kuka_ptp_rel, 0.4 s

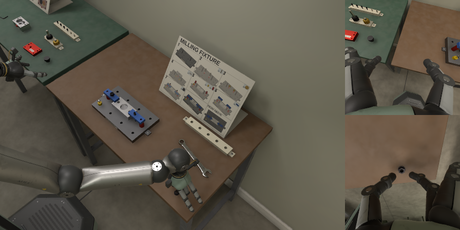R joints 27 18 33 62 -22 -94 77, 540 -553 48, -1 -1 -100, -4 -100 1, 29, tips 0 -24 145, 23 100 132, 0 22 147, -23 100 131. L joints 10 62 -71 135 62 -63 122, 453 286 174, 75 15 -64, 20 -98 1, 97, tips 0 58 145, 23 -99 133, 0 -56 147, -23 -102 129. Torso joints 935. Base. Camera 199 -859 1158, 42 41 -81, 70 -71 0

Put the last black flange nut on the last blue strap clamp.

R: PTP_REL {A1 -0.07, A2 -0.17, A3 -0.09, A4 0.23, A5 0.05, A6 -0.08, A7 0.09}
R: GRIP(29.0)
